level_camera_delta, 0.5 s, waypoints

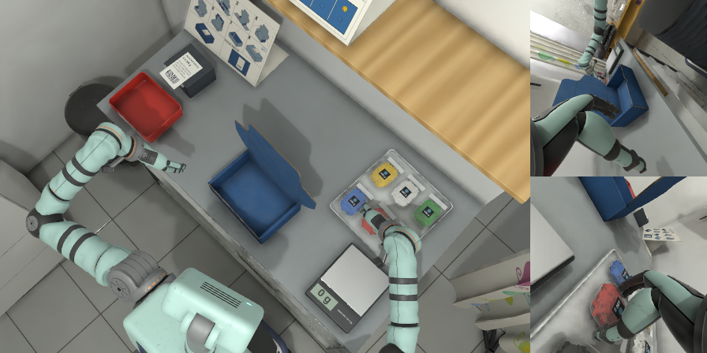R 268 1485 356, 19 96 18, -61 -2 79, 60, tips 13 3 105, 17 76 106, 3 76 105. L -315 1350 496, 17 93 31, -90 2 43, 76, tips 12 5 105, 18 -84 106, 3 -84 105. Base. Camera 1511, -3 95 32, 100 3 0

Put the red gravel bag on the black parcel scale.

R478441430500493499485t501519499i500489500m500493499 L500500500500500500499t500500500m500500500 B500500500
